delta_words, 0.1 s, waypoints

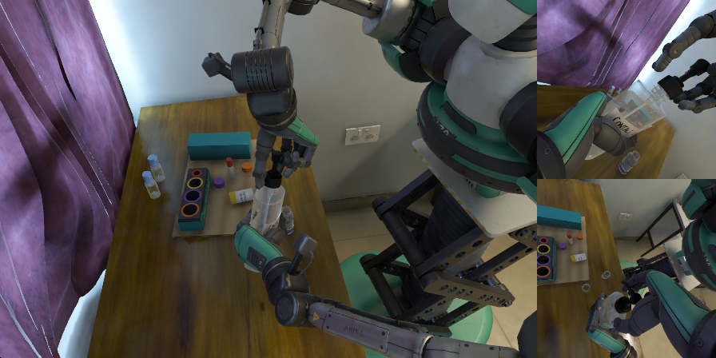R -19 448 446, -25 94 -24, 59 35 73, 52, tips 15 13 124, 24 80 126, 7 80 125, -10 40 66, -21 39 60. L -39 562 455, 21 30 93, 96 14 -26, 14, tips 14 -22 123, 27 -58 128, 4 -44 125, -14 -49 123, -29 -59 110. Base. Camera 1508, -4 72 70, 100 6 0

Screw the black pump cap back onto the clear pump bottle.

R up 1 open 1t500500500i500500500m500500500r500500500l501501500 L left 1 away 1 tipaway 0 close 14t500475494i492523491m500502499r500501499l501503499 B500500500
